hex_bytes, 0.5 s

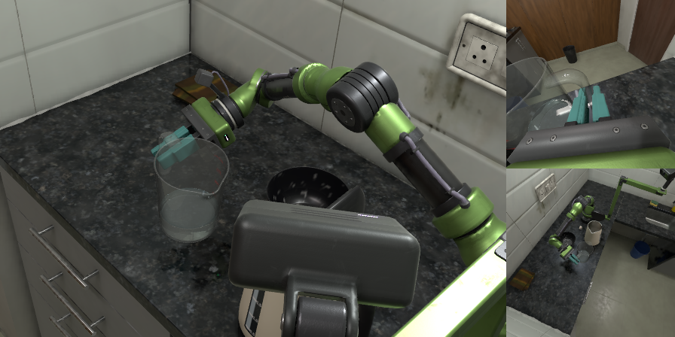R -110 694 851, -79 41 -47, -52 -3 85, 13. Camera 830, 4 64 77, 100 -7 0

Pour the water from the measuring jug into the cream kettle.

B165D455E8288115DFFFF
